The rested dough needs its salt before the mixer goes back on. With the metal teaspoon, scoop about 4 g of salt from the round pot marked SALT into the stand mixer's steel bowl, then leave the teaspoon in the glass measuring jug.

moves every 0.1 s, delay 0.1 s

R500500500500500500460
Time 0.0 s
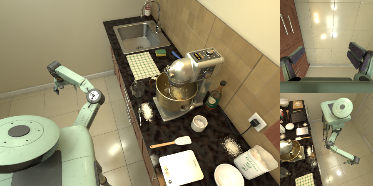C551 R358748455500600500405500469120e432703405

R498498498499500501460
R495495496499501502460
R491490493498502504460
R486486489497502506460
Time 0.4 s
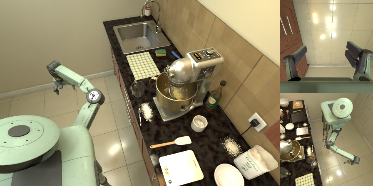C551 R357747454498600499405498470107e431703405

R481481484495503509460
R476475480493504511460
R472470477492504513460
R467467474492505515460
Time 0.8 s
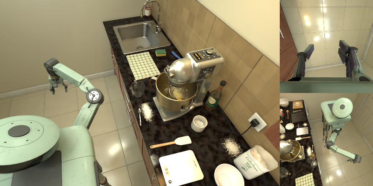C551 R348738447484598491405482476071e431703405

R465465473491505516468
R466465473491505515500
R468463472490505515500e497499501
R472463471490505515500e499499500
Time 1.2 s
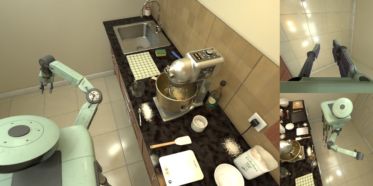C551 R333723435462591482410459487035e429703406

R476461470489504514500
R482460470488503513500
R488457469487501512500
R494458469486500510500e502499499
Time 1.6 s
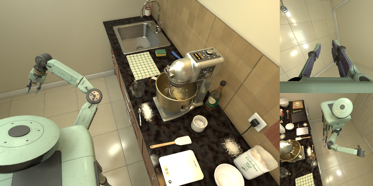C551 R324706422444577470419441500034e429703406

R499457468485500510500e504498498
R503455467485500509500e505500498
R506455467485499508500e504501498
R506455467485498508500e503500498
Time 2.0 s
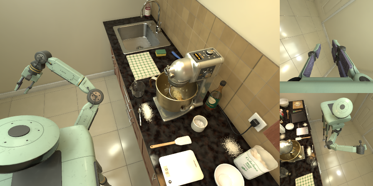C551 R324687408435562456427433513034e430702405

R508456467485498508500e505501498
R512457467485497507500e504501499
R516460469486496506500e505502499
R521462470486495504500e506502498
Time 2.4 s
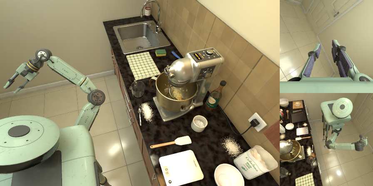C551 R329668394431544442434430526034e432702404

R526465471487494503500e506503498
R531467471488493502500e507503497
R535469472488492501500e507503497
R537470473488491501500e508503497
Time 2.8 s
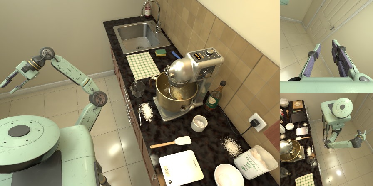C551 R340653381435529430434432533034e435702402

R539470473488490501500
R540471473489490500500
R542473473490490499500
R543476475491490499500e508502496
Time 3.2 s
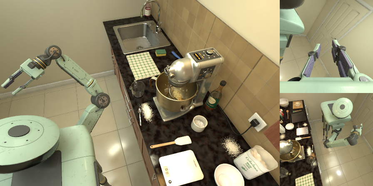C551 R357640369445516418430438535034e439704401

R545481476492489498500e510504495
R547485478493489497500e510506496
R549489481495489497500e508506497
R552493482496488496500e510509496
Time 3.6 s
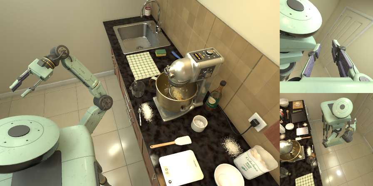C551 R377632359458509410423444530034e443705399

R552497483497488495500e510509496
R554498484498488495500e508507497
R555499485499488495500e508508497
R555500485499487495500e509509496
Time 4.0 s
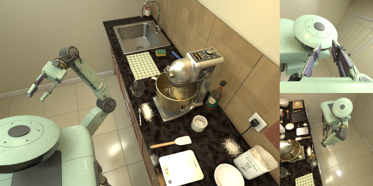C551 R400630352474507404415450519034e448708397

R554503486500487495500e508508496
R553506488501488495500e508509496
R552510491503489494500e507509497
R552514493505490494500e507510497
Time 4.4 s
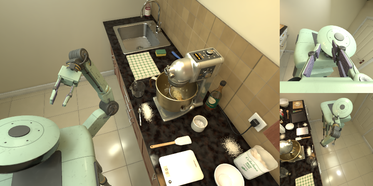C551 R423632347491509401410457504034e452712395

R551519496506490494500e504511500
R550523498507490494500e494516510
R550526499509491494500e484517518
R548528501510491495500e482514518
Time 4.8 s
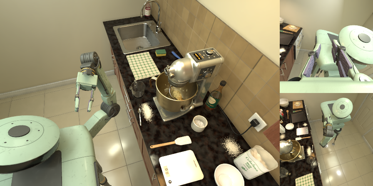C551 R445640345506518402407466488034e453718395

R549529502510491494500e477512520
R547529502510492494500e479510517
R546531504511492495500e481507514
R543533506512493495500e479505514
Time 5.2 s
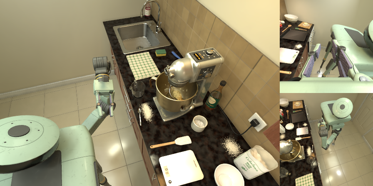C551 R465653345519531407407476473034e445723403

R540536509513494495500e479503513
R536538512514496496500e477500513
R533541515515497497500e472495514
R530544518517498498500e471493513
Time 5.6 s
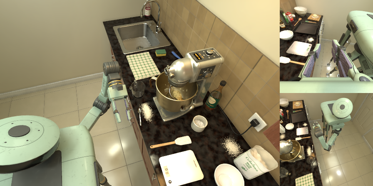C551 R483668349527547416408488463034e437724408

R527545520517499498500e475492510
R527545520518499498500e480491507
R524545520518499499500e480491506
R522544522517500499500e480487505
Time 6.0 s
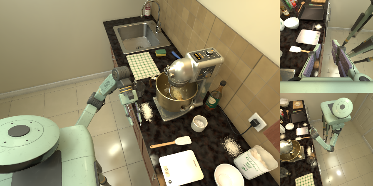C551 R495688357530566431408500461034e427722412

R519543525518501500500e482484503
R515542526518502501500e484482501
R509539527517503503500e487484500
R505539530517505504500e488482499
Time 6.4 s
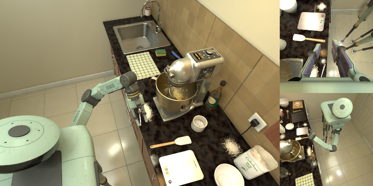C551 R502706367527582449407509465034e419716413

R501537532517506505500e486478498
R497535533517506506500e488480497
R495535534517506507500
R494536535517506507500
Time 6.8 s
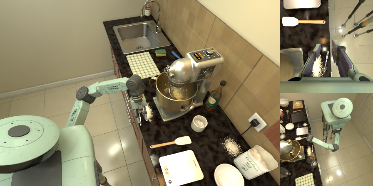C551 R502724383514595471403508477034e414708413

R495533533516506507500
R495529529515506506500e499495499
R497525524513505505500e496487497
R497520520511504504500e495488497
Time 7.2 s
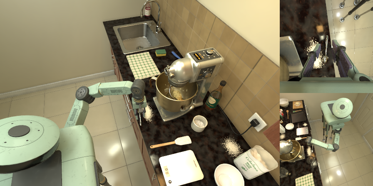C551 R500737396504600491401503487034e413706412

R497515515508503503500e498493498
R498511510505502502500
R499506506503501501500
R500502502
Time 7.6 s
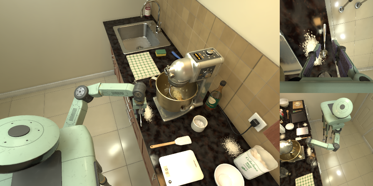C551 R499742401500600499400500491034e412704412

hold
hold
R504501494
R508502487500499500500
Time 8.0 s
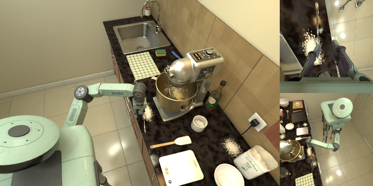C551 R499742401500600500400500490034e412704412

R513503479
R516503475500498500500
R515503477
R511502483
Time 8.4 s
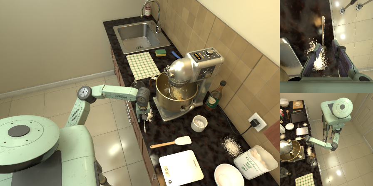C551 R505744392500600500401500488034e418704410

R505501492
R502500497500500500500
hold
R500500500
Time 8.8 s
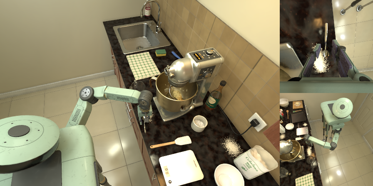C551 R507744388500600500401500488034e421703409

R500501500
R501506499
R501511499500501500500
R501517499
R501519499
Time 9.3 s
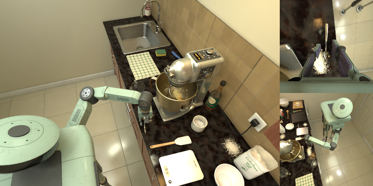C551 R507746388500600500401500489034e421704409

R501516499
R500509500
R500505501
hold
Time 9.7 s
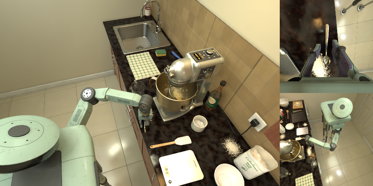C551 R507753388500600500401500489034e421708411

hold
R500499499500500500466
hold
R500500500
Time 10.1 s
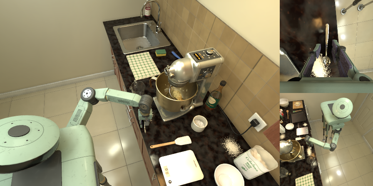C551 R507753388500600500401500489034e421708410

hold
hold
hold
hold
